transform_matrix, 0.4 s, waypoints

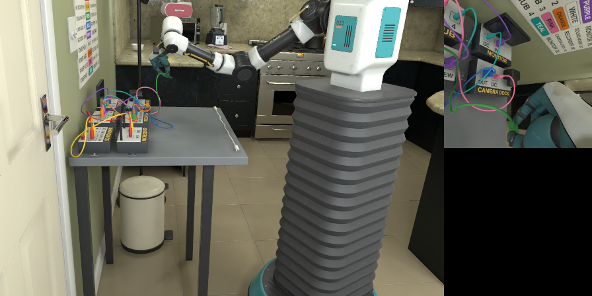R 404 -607 1049, -45 -16 -88, 44 -90 -6, 2, tips 14 35 124, 16 60 125, 7 45 63, -10 43 56, -22 42 51. Base. Camera 1157 871 1338, -55 -76 -34, -82 57 6
matrix: 0.780 0.436 -0.448 0.404 0.408 -0.898 -0.163 -0.607 -0.473 -0.056 -0.879 1.049; gripper: 0.002; thumb: 0.014 0.035 0.124; index: 0.016 0.060 0.125; middle: 0.007 0.045 0.063; ring: -0.010 0.043 0.056; little: -0.022 0.042 0.051
base: 0.000 0.000 0.000

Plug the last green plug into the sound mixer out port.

matrix: 0.841 0.525 -0.128 0.484 0.530 -0.848 0.003 -0.568 -0.106 -0.070 -0.992 1.116; gripper: 0.000; thumb: 0.015 0.044 0.121; index: 0.017 0.051 0.122; middle: 0.007 0.045 0.064; little: -0.021 0.042 0.051
